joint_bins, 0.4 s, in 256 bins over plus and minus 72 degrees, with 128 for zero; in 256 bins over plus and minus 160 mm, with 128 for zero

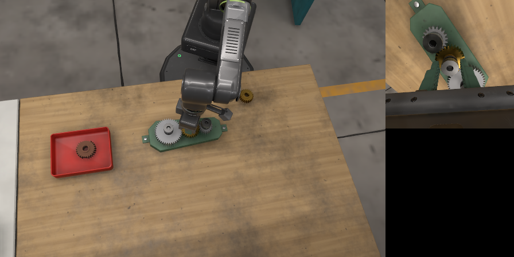R joints -10 34 74 0 71 101, 591 31 73, 0 0 -100, 100 -1 0, 35. Torso joints 345. Base. Camera 952 85 929, -38 -5 -92, -29 96 7

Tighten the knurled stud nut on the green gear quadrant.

128 128 128 128 128 42 82 128 128 128 128
